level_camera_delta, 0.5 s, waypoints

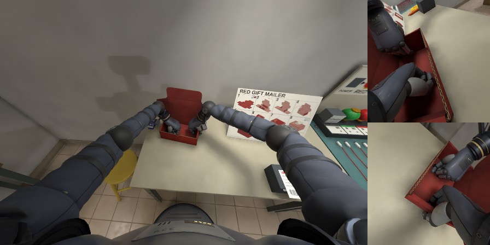R 86 637 444, 32 95 -5, -92 32 22, 4, tips 16 32 123, 17 57 123, 7 45 63, -10 44 56, -22 42 51. L -68 672 447, -13 97 -20, -99 -10 12, 0, tips 35 -66 99, 21 -42 64, 5 -40 64, -10 -37 59, -22 -37 55. Base. Head 0 50. Camera 1441, 0 76 64, 100 0 0

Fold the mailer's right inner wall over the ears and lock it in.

R502461503500501508505t499497501i498509502m499499512r500497510l501497509 L494521499501500504500t495520518i500500500m500500500r500500500l501500500 B500500500 E500500
